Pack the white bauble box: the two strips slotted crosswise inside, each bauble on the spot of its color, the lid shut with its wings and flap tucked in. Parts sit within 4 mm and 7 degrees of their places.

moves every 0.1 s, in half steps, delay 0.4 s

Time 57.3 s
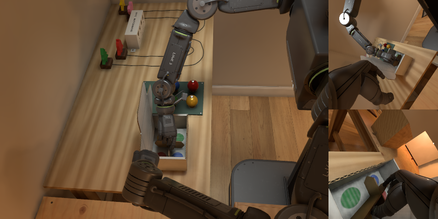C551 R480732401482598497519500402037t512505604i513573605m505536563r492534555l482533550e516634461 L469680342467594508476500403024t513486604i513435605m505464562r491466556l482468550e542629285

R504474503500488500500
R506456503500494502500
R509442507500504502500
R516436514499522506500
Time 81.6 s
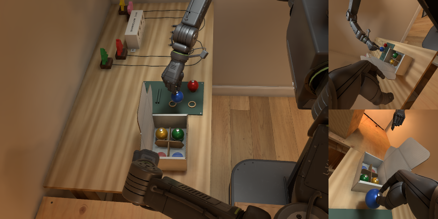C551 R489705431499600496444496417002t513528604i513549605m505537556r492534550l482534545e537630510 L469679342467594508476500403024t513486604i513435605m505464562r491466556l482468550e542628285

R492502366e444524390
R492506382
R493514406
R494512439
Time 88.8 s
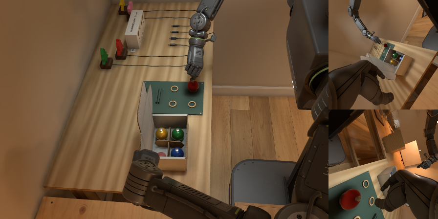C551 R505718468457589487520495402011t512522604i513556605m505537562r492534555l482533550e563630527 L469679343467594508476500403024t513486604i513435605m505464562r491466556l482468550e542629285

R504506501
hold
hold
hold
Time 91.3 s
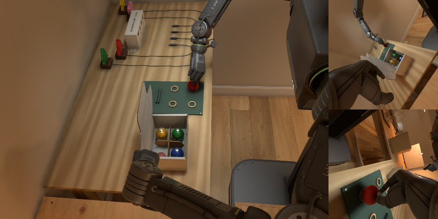C551 R506728470457589486522496403002t513528604i513549605m505537561r492534554l482533549e563638527 L469679342467594508476500403024t513486604i513435605m505464562r491466556l482468550e542629285

R502482500
R502462500m500500498r500501498l500500498e517486508
R499428496e532480514
R494404485e534476515
R476406456502502502500
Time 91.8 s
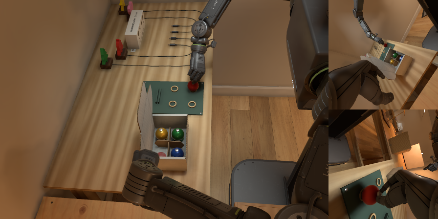C551 R506728470457589486522496403002t512529605i513549606m506537558r492534551l483534546e563638527 L469679342467594508476500403024t513486604i513435605m505464562r491466556l482468550e542629285

R456426423
R438450393
R428464379
R426470373
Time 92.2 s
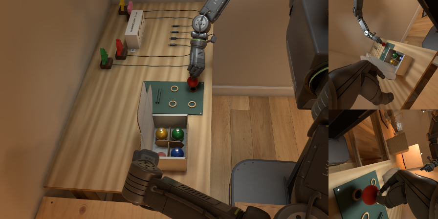C551 R505717469457589486522496403002t513529605i513549606m506537556r492535550l482534545e568634529 L469679343467594508476500403024t513486604i513435605m505464562r491466556l482468550e542629285

R429472371
R437476368
R442480365
R452488360
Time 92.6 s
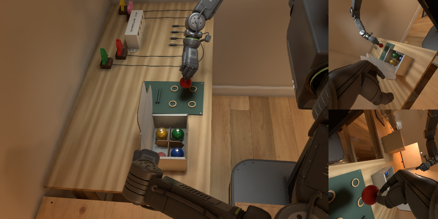C551 R495709453456589488522497402002t513529605i513549606m506537556r492535550l482534545e551630521 L469680342467594508476500403024t513486604i513435605m505464562r491466556l482468550e542629285

R461494357
R467496354
R471498355
R471502359
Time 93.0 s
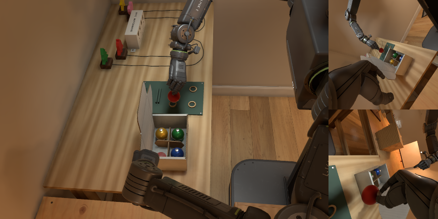C551 R485705432456589488522497402002t513529605i513549606m506537556r492535550l482534545e534625506 L469679342467594508476500403024t513486604i513435605m505464562r491466556l482468550e542629285

R471506369
R472510393
R475514420
R484512453
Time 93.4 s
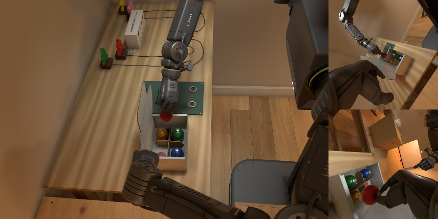C551 R478705409456589488522497402002t513529605i513549606m506537556r492535550l482534545e522622485 L469680342467594508476500403024t513486604i513435605m505464562r491466556l482468550e542629285

hold
R499502494
hold
hold
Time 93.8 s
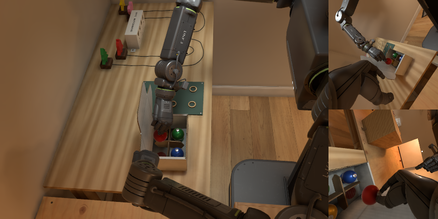C551 R473707392456589488522497402002t513529605i513549606m506537556r492535550l482534545e517625471 L469680342467594508476500403024t513486604i513435605m505464562r491466556l482468550e542629285

hold
hold
hold
R503498504
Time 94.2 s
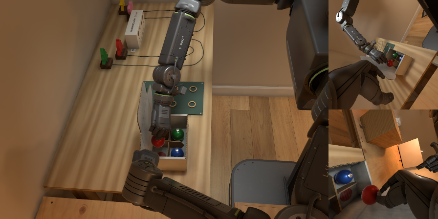C551 R472707391456589487522497402002t513529605i513549606m506537556r492535550l482534545e517626470 L469680342467594508476500403024t513486604i513435605m505464562r491466556l482468550e542629285

hold
hold
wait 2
R500514502498498500500
R498532502
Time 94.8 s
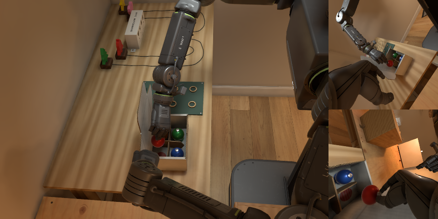C551 R473707391456589487522497402002t513529605i513549606m506537556r492535550l482534545e517626471 L469680342467594508476500403024t513486604i513435605m505464562r491466556l482468550e542629285

R498552502
R500564502
R502572500
R502572500500500500500
R502566500
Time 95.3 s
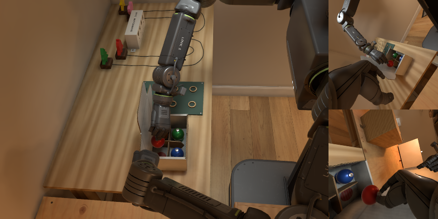C551 R472710391456589486522496403002t513529605i513549606m506537556r492535550l482534545e517631471 L469679342467594508476500403024t513486604i513435605m505464562r491466556l482468550e542629285

R502556502
R504540503
R504526503
hold
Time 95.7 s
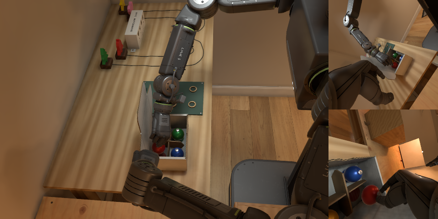C551 R472722391457589486523496403002t513529605i513549606m506537556r492535550l482534545e518641470 L469680342467594508476500403024t513486604i513435605m505464562r491466556l482468550e542629285

hold
R502500500
hold
hold
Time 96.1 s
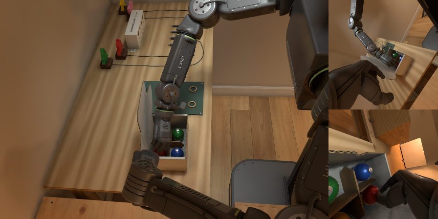C551 R472728391457589486522496403002t513529605i513549606m506537556r492535550l482534545e519647469 L469679342467594508476500403024t513486604i513435605m505464562r491466556l482468550e542629285

hold
Rt500503499i500496499
Rt500501500i500499500
Rt500499500i500501500
Rt500498500i500502500
Rt500498500i500502500
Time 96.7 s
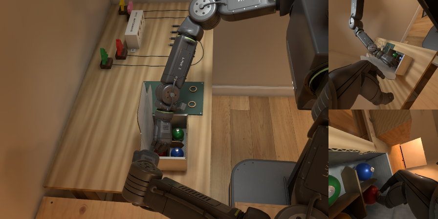C551 R472729391457589486522496403002t513529605i513549606m506537556r492535550l482534545e519647469 L469680342467594508476500403024t513486604i513435605m505464562r491466556l482468550e542629285

Rt500497500i499503500
Rt500495500i499506500m500500502r500500502l500500501
Rm500500504l500500503
Rt500498499i500503499m500500504
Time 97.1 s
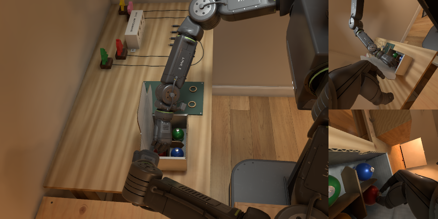C551 R472729391457589486522496403005t512527605i513551606m506537556r492535550l482534545e519647469 L469680342467594508476500403024t513486604i513435605m505464562r491466556l482468550e542629285

Rm500499503r499500502
Rm500500503l500500501
Rr500500502l500500501
R504490503l500500501
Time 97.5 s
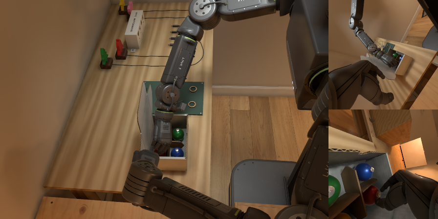C551 R472729391457589486522496403012t512522605i512556606m506537559r492535551l482534546e519647469 L469680342467594508476500403024t513486604i513435605m505464562r491466556l482468550e542629285

R504474503l500500501
R513450508r500500501
R526424516500502498500t500500501
R541420540503510494500r500499501
R549436573508518489500l500499501
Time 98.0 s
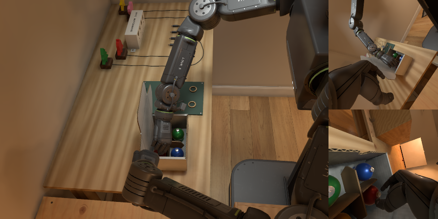C551 R472728391457589486522496403011t512523604i513556605m506537562r492535554l482534548e518646469 L469680342467594508476500403024t513486604i513435605m505464562r491466556l482468550e542629285

R548462589508524487500
R539480588508524487500r500499501
R527490566505518491500
Rl501500500
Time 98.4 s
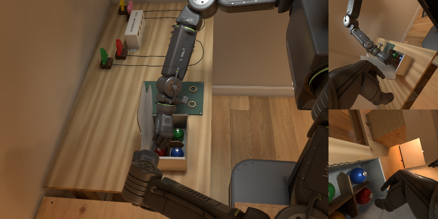C551 R476718394457590488520496402012t512522605i513557605m506537562r492534555l482534549e517630473 L469680342467594508476500403024t513486604i513435605m505464562r491466556l482468550e542629285

R509498519503504496500
R505498507502502498500
hold
hold
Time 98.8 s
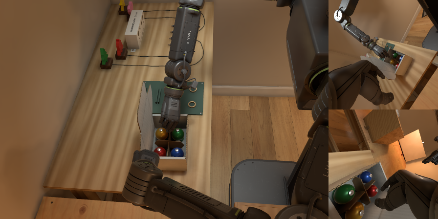C551 R482714407462592496508499400012t512523605i513557605m506537562r492533556l482533550e519619477 L469679342467594508476500403024t513486604i513435605m505464562r491466556l482468550e542629285

hold
hold
R502492500e500498500 L502490502e496486501
R502478500e500484500 L502478502e496474501
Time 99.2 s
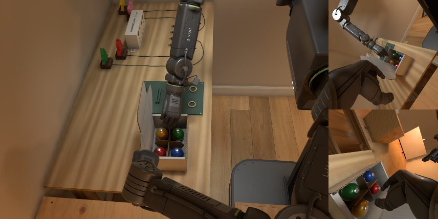C551 R482714408463593497507500400012t512523605i513557605m506537562r492533556l482533550e519618476 L469680342467594508476500403024t513486604i513435605m505464562r491466556l482468550e542629285

R502462500e500468502 L502460502e498460502
R502444502e500452502 L504444503e498452502
R502434502e502442502 L504434503e498444502
R502438502e502444502 L504438503e498446502
R502446502e500450500 L502444502e498450502
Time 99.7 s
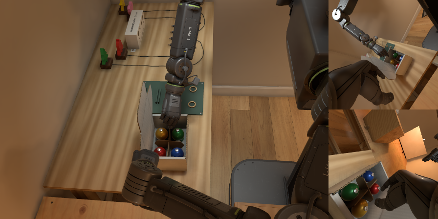C551 R482713408463593498507500400012t512523605i513557605m506537562r492533556l482533550e519616476 L469678342467594508476500403024t513486604i513435605m505464562r491466556l482468550e542626285

R504446503e500450500 L502446502e498448502
R504448501e500452500 L502448502e496446499
R504448501e500454500 L502448502e498450502
R504454501e500460502 L504454503e498456502
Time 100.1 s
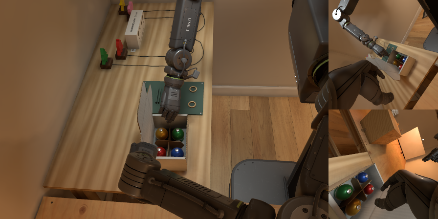C551 R482703408463593498507500400012t512523605i513557605m506537562r492533556l482533550e520606476 L469668342467594508476500403024t513486604i513435605m505464562r491466556l482468550e542618285

R502458502e498464502 L504458503e498460502
R502452502e498458502 L504450501e498454502
R502446502e498450502 L502446500e498446502
R502440502e500444500 L502440502e498440502
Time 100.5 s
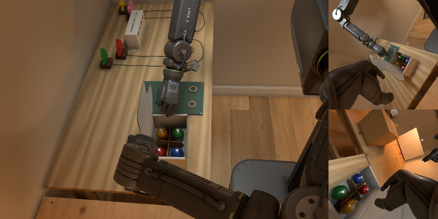C551 R482695408463593498507500400012t512523605i513557605m506537562r492533556l482533550e520598476 L469660342467594508476500403024t513486604i513435605m505464562r491466556l482468550e542610285

R504444503e500448500 L504444503e496442501
R504454503e498458500 L504452503e496448501
R504470503e498474500 L504470503e494462499
hold
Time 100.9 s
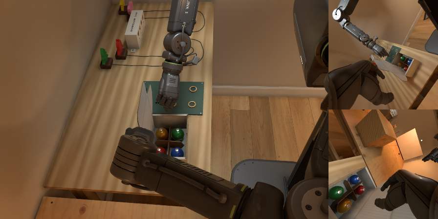C551 R482687408463593498507500400012t512523605i513557605m506537562r492533556l482533550e519590476 L469653342467594508476500403024t513486604i513435605m505464562r491466556l482468550e542602285

hold
hold
R502498500
hold
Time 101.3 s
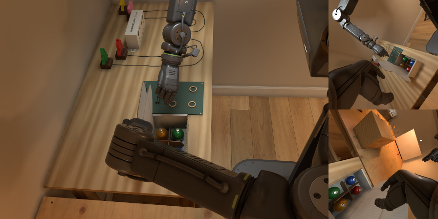C551 R482681408463593498507500400012t512523605i513557605m506537562r492533556l482533550e519585476 L469646342467594508476500403024t513486604i513435605m505464562r491466556l482468550e542595285

hold
R504500517t500496500i500503500 L500510512500502502500
R506502533500502500500t500491500i500509500 L497528524
R506508557500504498500i500508500 L492556541500506502500
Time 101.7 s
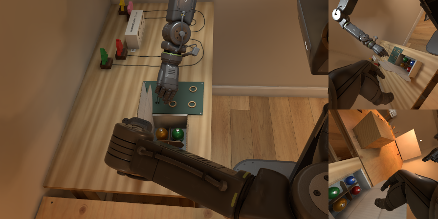C551 R482681408463593498507500400012t512523605i513557605m506537562r492533556l482533550e519584476 L469646342467594508476500403024t513486604i513435605m505464562r491466556l482468550e542594285

R508512578498506498500 L488578557501508504500
R506514594499504496500 L485596569501512504500
R503514597497500496500 L484604575503514504500
R483508584494486499500 L483604578508520503500e434548558
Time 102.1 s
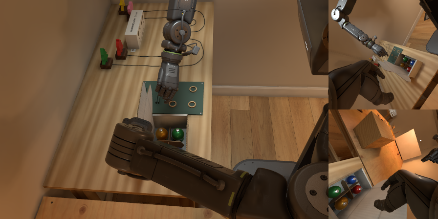C551 R482681412463593498506500400022t512516605i513563605m506537562r492533556l482533550e520585480 L468650345466594508475500403024t513486604i513435605m505464562r491466556l482468550e540595287

R461506567488472500500 L481598578514528502500
R439500548483456504500 L482586574518534500500
R427498534481448506500 L483574566520536499500
R426498522479448505500 L484562556520534499500
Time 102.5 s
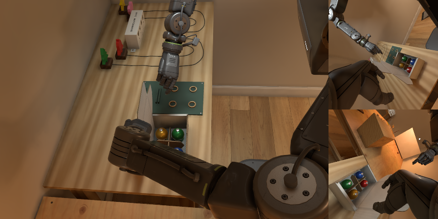C551 R482683426465594496506498400024t512514605i513565605m506537562r492533556l482533550e526591494 L465665356466593513467501405024t513486604i513435605m505464562r491466556l482468550e531602293

R436504510479454505500 L488556547518528498500
R459516503485468504500 L494552531512520500500
R480528499492480503500 L500548518
R494524499496492501500 L503534508
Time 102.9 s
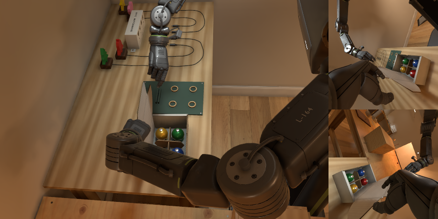C551 R471683432466592479531490406025t512514605i513565605m506537562r492533556l482533550e530609499 L462678368471591528450511414024t513486604i513435605m505464562r491466556l482468550e522612304

hold
hold
hold
hold
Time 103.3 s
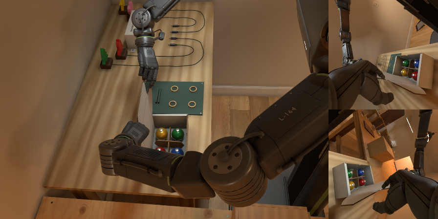C551 R466687432469589468545484412025t512514605i513565605m506537562r492533556l482533550e527617491 L461687372474590536443516419024t513486604i513435605m505464562r491466556l482468550e519619312

hold
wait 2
R504498501 L502498498
hold
hold
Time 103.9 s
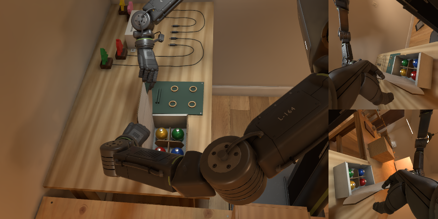C551 R466688432469589468545484412025t512514605i513565605m506537562r492533556l482533550e527618491 L461687372474590536443515419024t513486604i513435605m505464562r491466556l482468550e519620312

hold
R504516501 L504514501
R502532500 L504532501502500500500
R502550498 L506550503
R502556498502502500500 L506556503502498500500
R504546499502512500500 L506544503500486500500
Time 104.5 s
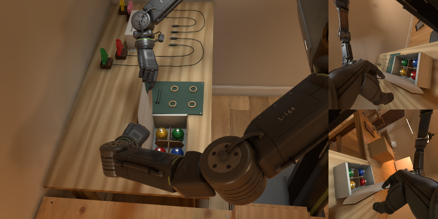C551 R466688432469589468545484412025t512514605i513565605m506537562r492533556l482533550e527618491 L461688372474590536443515419024t513486604i513435605m505464562r491466556l482468550e519620312

R506526499500526500500 L506526503500472500500e522526485
R508508499500540502500 L510510503500460500500
R512500500500548502500 L512500504500454502500
R514498498500552502500 L514498502500450502500
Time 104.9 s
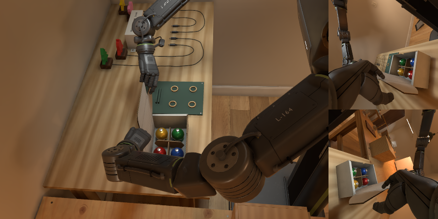C551 R465695431469590468544484412025t512514605i513565605m506537562r492533556l482533550e527624487 L461695372474589536443516419024t513486604i513435605m505464562r491466556l482468550e519625316

R516498498500552500500 L516498502500448500500
R517498496498552500500 L518498504502448500500
R517498494498552498500 L517498506502448500500i499500500
R517498492497552496500 L519498507503448496500
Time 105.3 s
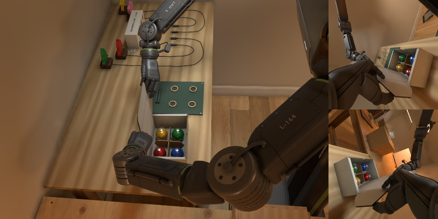C551 R466698431463590476525485404025t512514605i513565605m506537562r492533556l482533550e531623494 L462698372467589530461516409024t513486604i513435605m505464562r491466556l482468550e524626308

R517498492495552491500t502500499 L517496508503448490500
R515498492494550487500 L517496508506450487500i499501500
R515498492492550485500t503501499i499500500 L515496510506450483500
R513496492490550485500t504501500 L515496510508450483500t503500501
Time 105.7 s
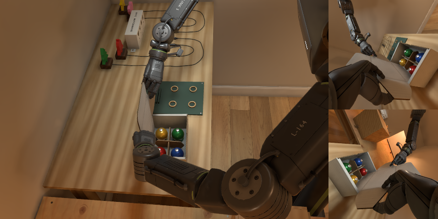C551 R468698431458590487497484401025t511513605i513565605m506537562r492533556l482533550e532618498 L464698372460590519489516402025t511486604i513434605m505464562r491466556l482468550e528624302

R513496492490550485500 L515496510510450483500e449426533
R513496492488550484500 L513496508510450483500e457440535
R513498490486548486500 L513498508510450483500t503498500
R512498487486548486500 L513498508512450484500
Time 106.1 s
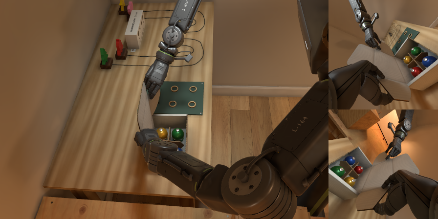C551 R470698429461592495469482407025t511513604i513565605m506537562r492533556l482533550e529612497 L466698373463592510517518403025t511487604i513435606m505464562r491466556l482468550e524614303

R512498487485548488500 L513498510512450485500t503498499i499500499e483488522
R510498487483548490500 L513500510514452486500e487500518
R510498487483548492500t503501501 L511500512514454488500e490506517
R508498489485542492500 L509498511513460490500t504498500
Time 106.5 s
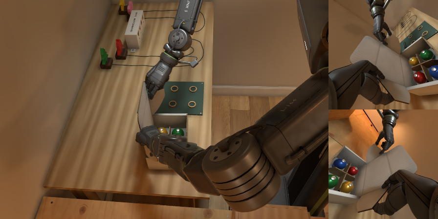C551 R472698428469595498441479422025t513513604i513565605m506537562r492533556l482533550e527610495 L469697375470595507548521415025t512487605i513435606m505464562r491466556l482468550e518606308

R505500491489532494500 L507498509511468493500
R505498495492520497500i499500500 L505498507506478497500i500501500
hold
Lt502499500
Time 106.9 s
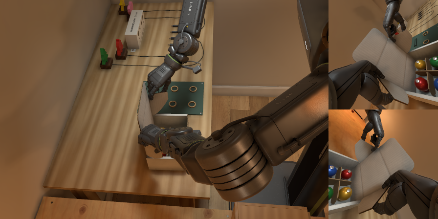C551 R473698426474596497424477440025t513513604i513565605m506537562r492533556l482533550e527612494 L470698376475596507567523429025t512487604i512435605m505464562r491466556l482468550e517606310

hold
Li500501501
hold
R502500498502498500500t500506500i500495500 L504498501500504500500t500495500i500505500
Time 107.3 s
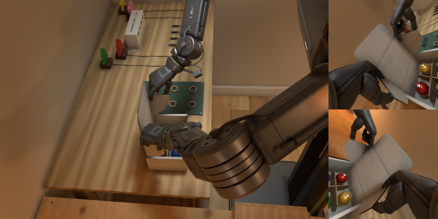C551 R474698425475597496417477450025t513514605i512566605m506537562r492533556l482533550e527614493 L470698377476597508575524439025t514486604i512435605m505464562r491466556l482468550e516606311

R504500497504490501500 L506498503498510502500t499495500i500506500
R505500495508480503500i500495500 L507498505494520503500
R507500493510472503500t501506500i500494500e491482491 L509500507489530505500t500496500i500506500
R509500493514466504500t501506500i500494500 L509500509487536506500t501496500i500506500
R509500491514462504500t501507500i500494500 L509500509485540506500t501495500i500506500
